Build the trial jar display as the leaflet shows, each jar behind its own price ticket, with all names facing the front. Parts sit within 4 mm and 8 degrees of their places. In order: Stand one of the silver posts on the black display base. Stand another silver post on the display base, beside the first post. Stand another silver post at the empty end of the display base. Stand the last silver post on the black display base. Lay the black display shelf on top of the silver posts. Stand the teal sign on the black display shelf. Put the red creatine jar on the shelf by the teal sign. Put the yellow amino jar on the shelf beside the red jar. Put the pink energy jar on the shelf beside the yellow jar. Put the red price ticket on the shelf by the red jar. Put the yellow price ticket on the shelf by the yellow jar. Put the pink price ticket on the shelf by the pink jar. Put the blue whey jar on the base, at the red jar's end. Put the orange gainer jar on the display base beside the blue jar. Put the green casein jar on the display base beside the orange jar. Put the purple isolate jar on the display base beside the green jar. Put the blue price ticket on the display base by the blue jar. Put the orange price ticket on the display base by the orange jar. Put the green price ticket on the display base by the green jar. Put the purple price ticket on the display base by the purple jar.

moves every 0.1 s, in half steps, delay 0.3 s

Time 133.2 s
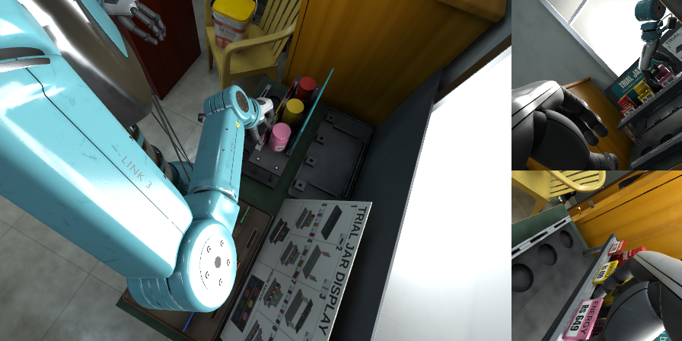C568 R514635333530594484546500589040t514509624i515584625m506544567e481569249 L435622399565574484428567517022t515472625i521435625m504435626e328563418

R501482502m500500502
R499468498498502501500m500500501
R489464491500506500500
R476468482501510502500e499488482
R465482473501516502500
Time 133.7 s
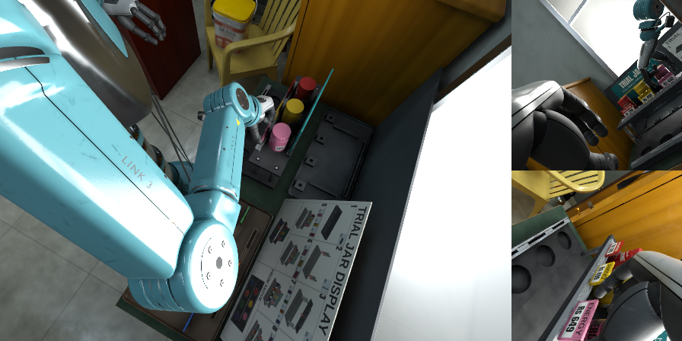C568 R514633333530594484546500589042t515508624i515586625m506544574e482569249 L435622399565574484428567517022t515472625i521435625m504435626e328563418

R454496466502524499500
R439510456502528501500
R425516445502528501500
R418518437500530500500
R418520435500530500500e434494468
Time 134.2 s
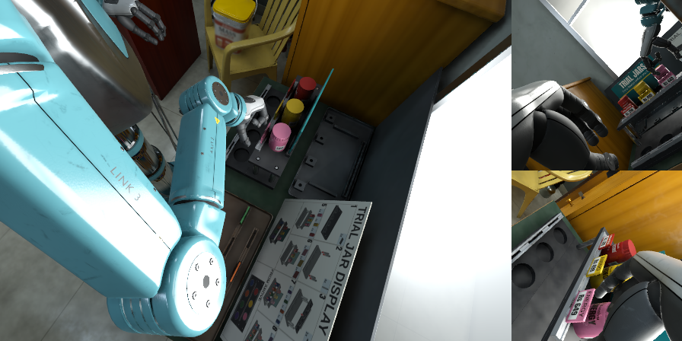C568 R505628326527595481559500581042t515508624i515586625m506544574e479567244 L435622399565574484428567517022t515472625i521435625m504435626e328563418

R421520434502530501500
R423520431502530501500
R425522426501530502500
R429522425500530500500
R433522422500530500500e454472472
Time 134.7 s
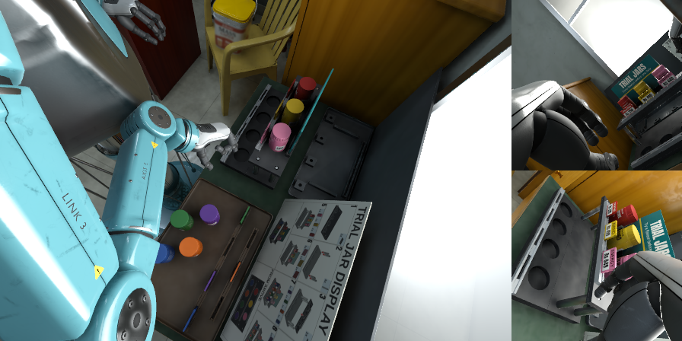C568 R483633309519595477579499562042t515508624i515586625m506544574e461566235 L435622399565574484428567517022t515472625i521435625m504435626e328563418

R436522419501530502500
R439522416502528501500
R441522416502528501500
R444522412501528502500e487470483
R446522412500530500500e513480488
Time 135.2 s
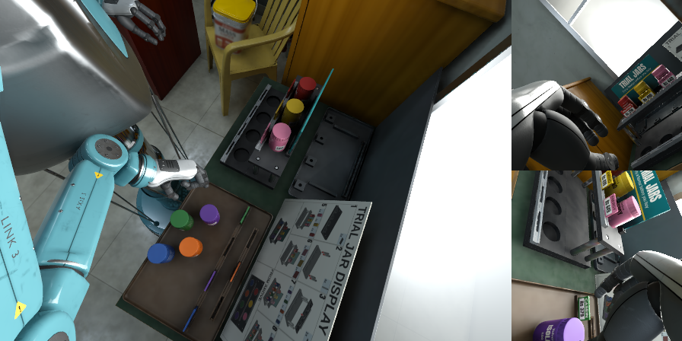C568 R464638288511596474593499538042t515508624i515586625m506544574e447559227 L435622399565574484428567517022t515472625i521435625m504435626e328563418

R453520414500530500500e520488492
R459522419501532502500e519492494
R464526429501528502500e508496498
R473528445501520502500
R481528466501514502500
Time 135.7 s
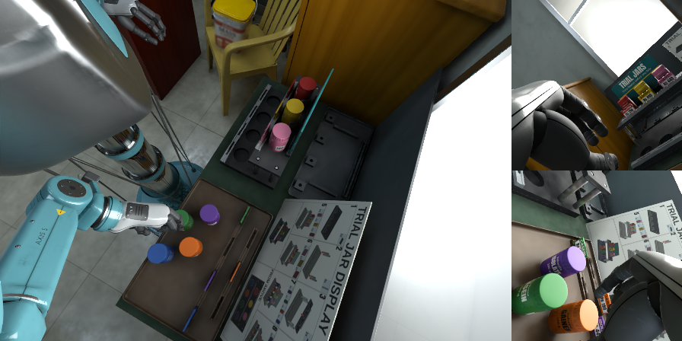C568 R450644264504596474599499512042t515508624i515586625m506544574e445552223 L435622399565574484428567517022t515472625i521435625m504435626e328563418

R492526481500510500500
R498516494
R500506500
hold
hold
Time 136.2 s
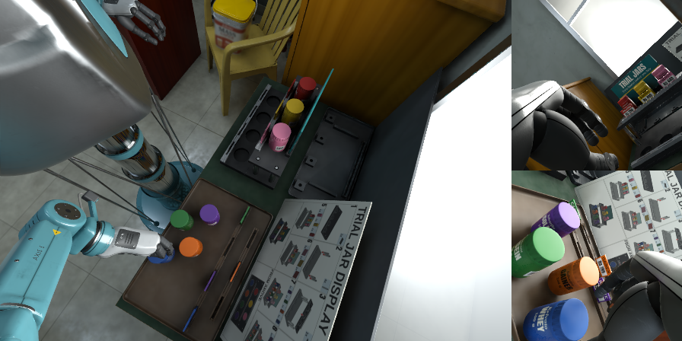C568 R444651254499597474600500496042t515508624i515586625m506544574e444552223 L435622399565574484428567517022t515472625i521435625m504435626e328563418

R500516500i500499500
R502532499501500502500t500505500i500495500m500500499
R500536500t500502500i500498500m500500501
R500530500t500502500i500498500m500500501
R500518500t500507500i500493500m500500499
Rt500501500i500499500m499500500
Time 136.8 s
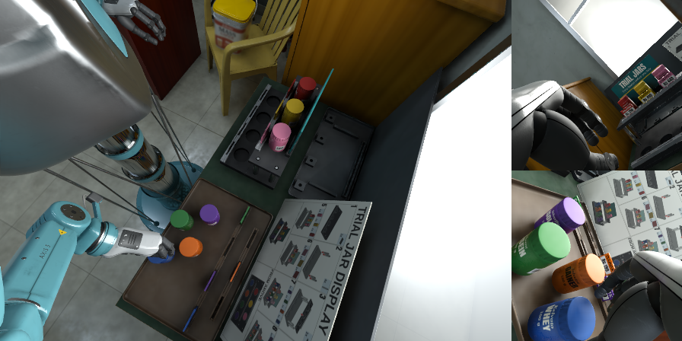C568 R444655254499597474600500496041t515508624i515585625m506544574e443554224 L435622399565574484428567517022t515472625i521435625m504435626e328563418

Ri500501500m499500500
Rt500501500i500501500m500500501
Rt500507500
Rt500511500i500499500
Rt500501500i500497500
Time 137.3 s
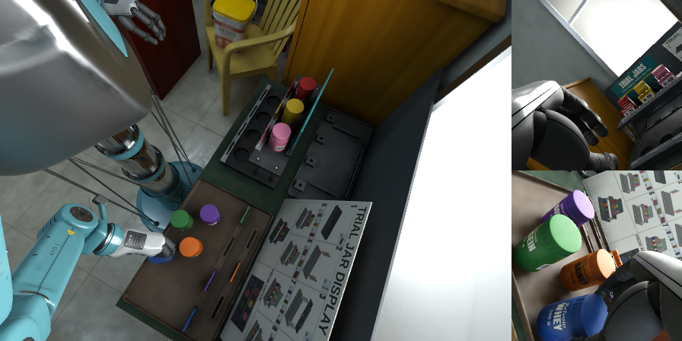C568 R444659254498597474600501496034t515513624i515581625m506544574e442557226 L435622399565574484428567517022t515472625i521435625m504435626e328563418

Rt500503499i500493499m500500498
Rt500506499i501487499m500500497
Rt501510499
Rt501513498i501488499m500500497
Rm500500497
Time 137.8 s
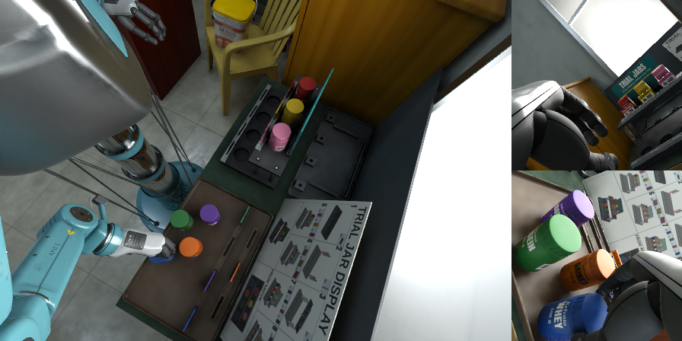C568 R444659254498597474600501496029t515517624i515579625m506544574e442557226 L435622399565574484428567517022t515472625i521435625m504435626e328563418

Rt501513498i501488498m500500497
Rm500500497
R500496500
R500482500t500512498m500500497
R501462502500498500500
R502438508500494500500m500500497e527468477
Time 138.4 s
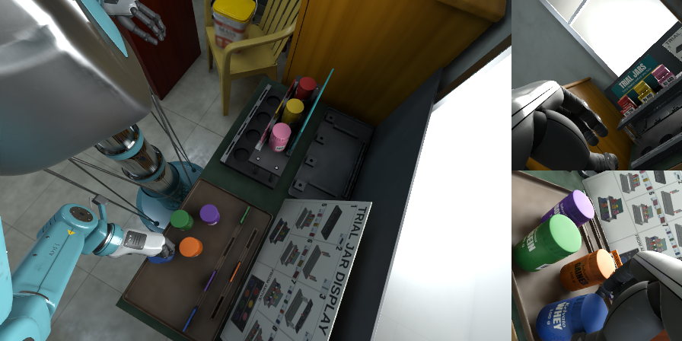C568 R444659254498597474600501496027t515518624i515577625m506544568e442557226 L435622399565574484428567517022t515472625i521435625m504435626e328563418

R508420514500492500500e548466479
R518414532500490500500e550470485
R530422551499488498500m500501498e539482492
R540444569499486498500
R546466584500486500500
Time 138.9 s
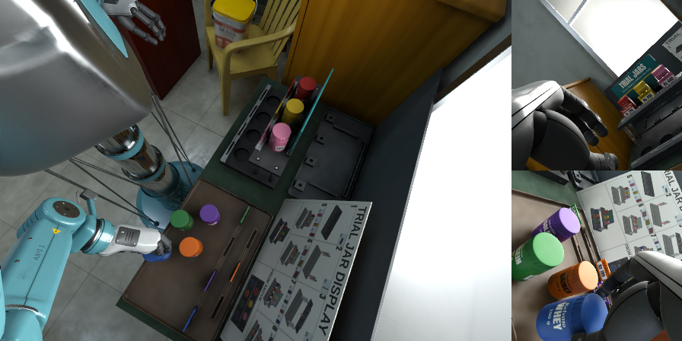C568 R445649255499597474600501499028t515518624i515577625m506544565e448550222 L435622399565574484428567517022t515472625i521435625m504435626e328563418

R551486591500486500500
R553498593500488500500
R553504593502490499500
R553506593502490499500
R554506590500490500500
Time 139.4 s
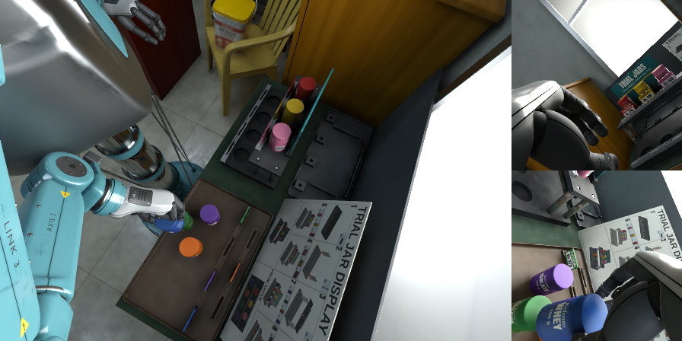C568 R456634274502597474599501512028t515518624i515577625m506545563e454553224 L435622399565574484428567517022t515472625i521435625m504435626e328563418

R556504589500490500500
R556504589502490499500
R558506589502490499500
R558504589500488500500
R558504589500488500500e534540569
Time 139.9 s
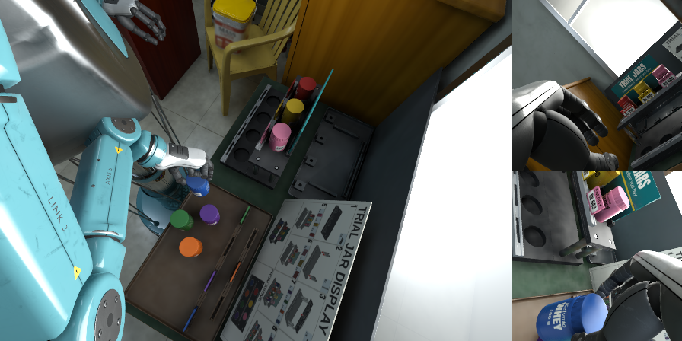C568 R471635299505596474598501521028t515518624i515577625m506545563e454568236 L435622399565574484428567517022t515472625i521435625m504435626e328563418

R558504589502490499500e536534571
R560504588502490499500e534530571
R560504586502490499500e532526572
R558504587500488500500e535520573
R558506587501488502500
